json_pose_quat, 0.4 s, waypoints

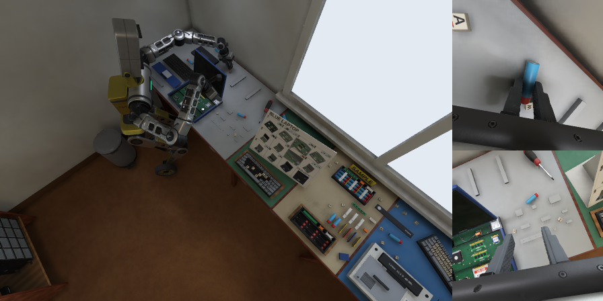R 490 -169 313, 43 19 -88, 41 -91 0, 44. L 641 333 22, 29 -9 -95, 80 -52 29, 17. Base. Camera 446 -934 1268, 4 41 -91, 99 -15 -2
{"right": {"position": [0.490, -0.169, 0.313], "rotation": [0.050, -0.949, -0.203, -0.235], "gripper": 0.044}, "left": {"position": [0.641, 0.333, 0.022], "rotation": [0.109, 0.867, 0.475, 0.107], "gripper": 0.017}, "base": [0.000, 0.000, 0.000]}

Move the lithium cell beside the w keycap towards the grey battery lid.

{"left": {"position": [0.627, 0.339, 0.044], "rotation": [0.084, 0.837, 0.531, 0.104], "gripper": 0.015}}
